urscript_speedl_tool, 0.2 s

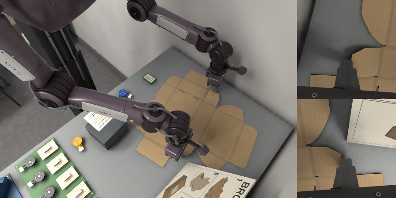R 105 720 218, 14 98 -11, -55 -2 -83, 0. L 290 718 509, 16 98 -9, -53 1 -85, 0. Base. Camera 749, -1 84 54, 100 2 0

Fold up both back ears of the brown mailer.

speedl(in_tool([0.021, 0.017, 0.003, 0.04, -0.02, -0.23]), a=5) # right
rq_move(254) # right
speedl(in_tool([-0.051, 0.015, -0.012, 0.05, -0.03, -0.24]), a=5) # left
rq_move(252) # left
set_base([0.000, 0.000, 0.00])
